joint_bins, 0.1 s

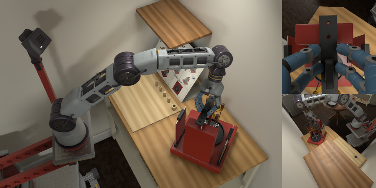R joints 8 44 48 -19 100 -150, 923 -173 363, -24 -29 -93, -77 64 0, 25, tips 18 -21 147, 18 20 146, -18 17 146, -18 -17 146. Torso joints 391. Base. Camera 535 -900 1421, 9 64 -77, 98 -20 -5

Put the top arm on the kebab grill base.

128 129 126 128 128 128 50 128 128 128 128 128 128 128 128 128 128 128 128 128 128 128 128
